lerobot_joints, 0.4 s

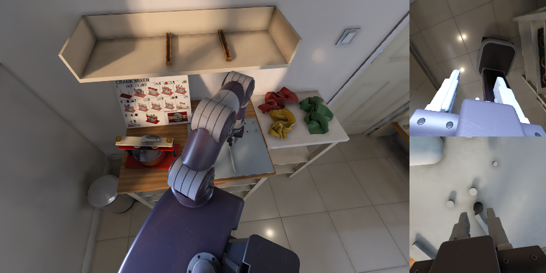R joints 95 48 39 75 1 17 -18, 24 -580 65, 0 0 -100, -98 -20 0, 31. L joints 17 -16 40 128 0 27 -17, 260 249 293, 0 0 -100, 0 -100 0, 60. Torso joints 835. Base. Head -67 58. Camera -33 -65 896, 21 -48 -85, -92 -40 0
{"right_j1.pos": 95.5, "right_j2.pos": 47.9, "right_j3.pos": 39.5, "right_j4.pos": 75.3, "right_j5.pos": 0.8, "right_j6.pos": 17.2, "right_j7.pos": -17.9, "right_grip.pos": 33, "left_j1.pos": 17.1, "left_j2.pos": -15.7, "left_j3.pos": 40.2, "left_j4.pos": 128.3, "left_j5.pos": 0.1, "left_j6.pos": 27.4, "left_j7.pos": -17.2, "left_grip.pos": 64, "t1.pos": 834.7, "forward.pos": 0.0, "left.pos": 0.0, "turn_left.pos": 0.0, "pan.pos": -66.5, "tilt.pos": 58.0}

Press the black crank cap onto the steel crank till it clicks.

{"right_j1.pos": 95.5, "right_j2.pos": 52.7, "right_j3.pos": 39.3, "right_j4.pos": 72.0, "right_j5.pos": 0.9, "right_j6.pos": 16.0, "right_j7.pos": -18.0, "right_grip.pos": 33, "left_j1.pos": 17.0, "left_j2.pos": -15.7, "left_j3.pos": 40.2, "left_j4.pos": 128.3, "left_j5.pos": 0.1, "left_j6.pos": 27.4, "left_j7.pos": -17.1, "left_grip.pos": 64, "t1.pos": 834.6, "forward.pos": 0.2, "left.pos": 0.0, "turn_left.pos": 0.0, "pan.pos": -66.4, "tilt.pos": 58.0}
